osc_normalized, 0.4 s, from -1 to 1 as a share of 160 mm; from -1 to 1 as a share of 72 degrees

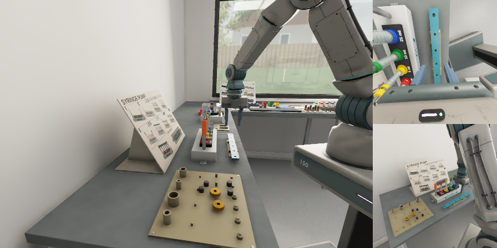R 331 -322 125, 0 0 -100, -95 31 0, 46. Camera 679 421 338, -17 -95 -26, -98 18 -1

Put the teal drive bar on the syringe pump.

[-0.007, 0.024, -0.352, -0.001, 0.001, -0.014, 0.17]
